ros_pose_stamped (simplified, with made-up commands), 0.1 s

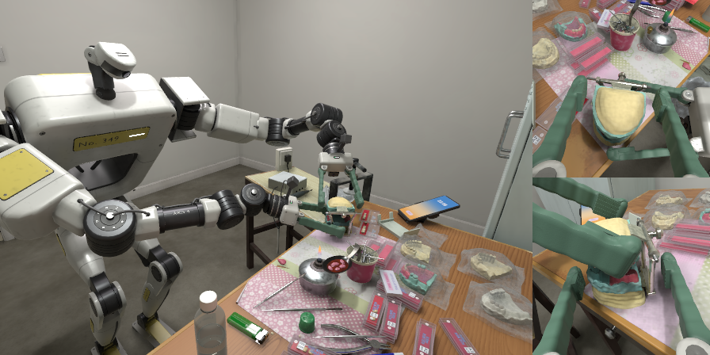R 744 351 29, 75 61 -24, 63 -78 0, 106. L 753 353 91, 52 -63 -57, -77 -64 0, 92. Camera 1070 -345 453, -60 71 -37, 76 65 1
right_pose: {position: {x: 0.7438, y: 0.3506, z: 0.0289}, orientation: {x: -0.743, y: -0.262, z: -0.580, w: 0.206}}
right_gripper: {position: 0.1060}
left_pose: {position: {x: 0.7529, y: 0.3534, z: 0.0912}, orientation: {x: 0.803, y: -0.376, z: 0.418, w: 0.197}}
left_gripper: {position: 0.0920}

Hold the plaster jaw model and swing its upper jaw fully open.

right_pose: {position: {x: 0.7438, y: 0.3499, z: 0.0289}, orientation: {x: -0.743, y: -0.262, z: -0.580, w: 0.206}}
left_pose: {position: {x: 0.7528, y: 0.3537, z: 0.0912}, orientation: {x: 0.803, y: -0.376, z: 0.419, w: 0.196}}
